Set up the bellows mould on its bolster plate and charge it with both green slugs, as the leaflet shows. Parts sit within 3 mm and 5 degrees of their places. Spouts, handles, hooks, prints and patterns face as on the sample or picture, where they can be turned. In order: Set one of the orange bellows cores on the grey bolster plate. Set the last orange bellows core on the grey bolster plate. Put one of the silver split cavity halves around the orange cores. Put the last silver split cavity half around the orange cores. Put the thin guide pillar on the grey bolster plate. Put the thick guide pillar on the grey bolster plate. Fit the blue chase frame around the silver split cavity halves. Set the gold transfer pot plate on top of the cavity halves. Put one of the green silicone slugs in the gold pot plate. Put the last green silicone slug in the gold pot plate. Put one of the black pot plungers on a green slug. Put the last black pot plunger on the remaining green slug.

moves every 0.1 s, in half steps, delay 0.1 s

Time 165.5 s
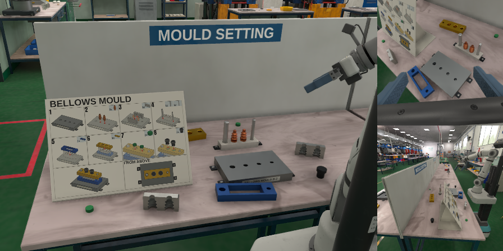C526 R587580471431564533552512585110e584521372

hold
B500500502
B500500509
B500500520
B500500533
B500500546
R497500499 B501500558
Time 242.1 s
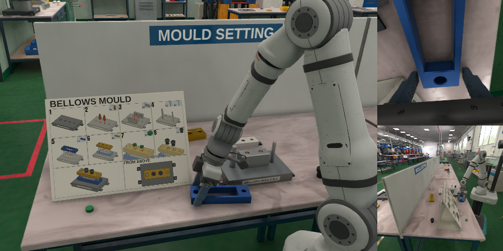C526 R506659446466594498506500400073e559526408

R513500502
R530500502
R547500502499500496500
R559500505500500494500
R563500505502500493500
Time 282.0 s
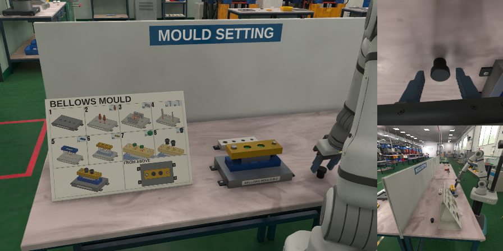C526 R611655477491594532404500472052e596523408

R500504500
hold
hold
R500500500
hold
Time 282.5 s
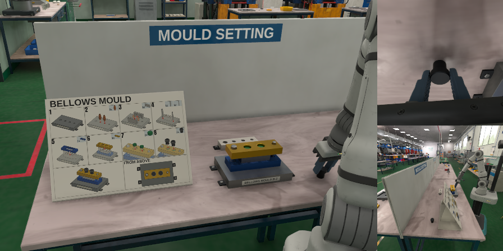C526 R611655477491594533404500472031e596523409

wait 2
R500492500
R500480500
R498460501
R494442502
R482422502
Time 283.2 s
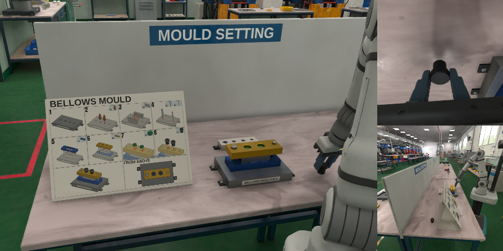C526 R611650477491594532404500472031e595522406

R465412504
R443416507
R427428511
R414442515
R405454514
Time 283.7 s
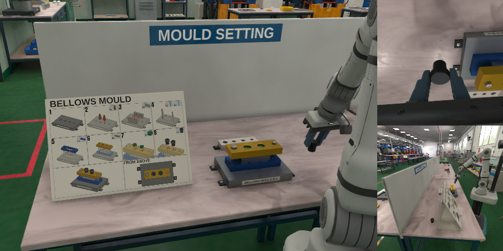C526 R598630479492594532404501473031e587519389

R402466515
R399474514
R397482515
R402490515
R417506512
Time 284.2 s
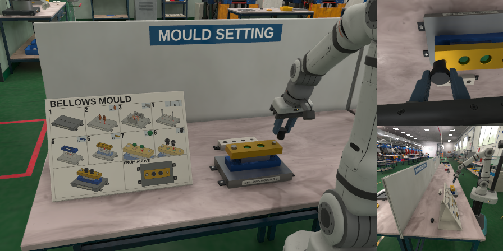C526 R572622483492594533404501473031e584518385

R436520510
R462524507
R484522503
R497512499501500502500
hold
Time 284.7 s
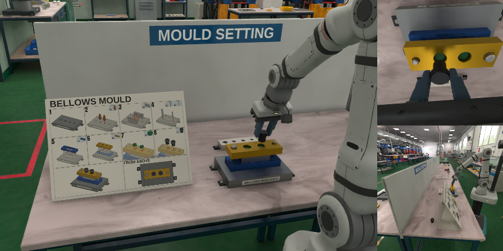C526 R561627485491594533404501472031e582519391

hold
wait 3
R498506501
R499512503
R499514503
R500514500
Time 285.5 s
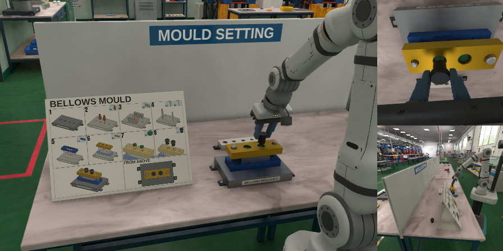C526 R560628485491594533404500472031e582519392

R499512498
R500512500
R500510500
R500510500
hold
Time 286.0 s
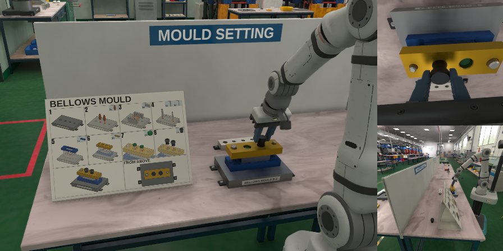C526 R560631485491594533404500472031e581519394

hold
R500500500500500500513
hold
hold
hold
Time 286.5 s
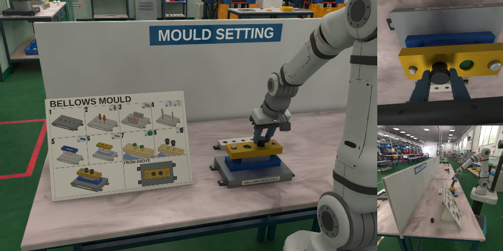C526 R560632485491594533404500473031e581519394

hold
hold
R500498500
R500490500
R500480500
R500476500
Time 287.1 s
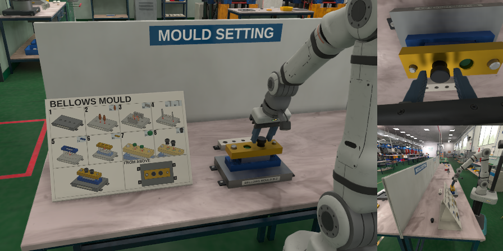C526 R560631485491594533404500473044e581519394

R500478500
R500486500
hold
hold
hold
R500496500
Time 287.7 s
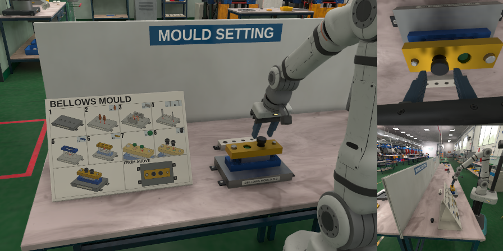C526 R560627485491594533404500473044e582519391

R500486500e500486500
R500472500e499470503
R500460500e501458502
R500450500e501456496
R500444500e502456493
